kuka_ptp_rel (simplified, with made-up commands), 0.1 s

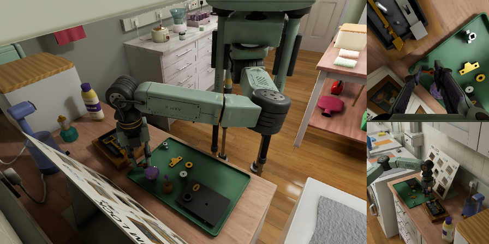R joints -21 97 80 97 82 99 67, 688 -240 46, 0 0 -100, -60 80 0, 30. Torso joints 553. Base. Camera 1054 85 549, -72 -33 -61, -38 93 -6

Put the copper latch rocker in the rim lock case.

PTP_REL {A1 1.33, A2 1.78, A3 0.36, A4 -0.95, A5 -1.61, A6 -0.42, A7 -4.21}
GRIP(27.5)
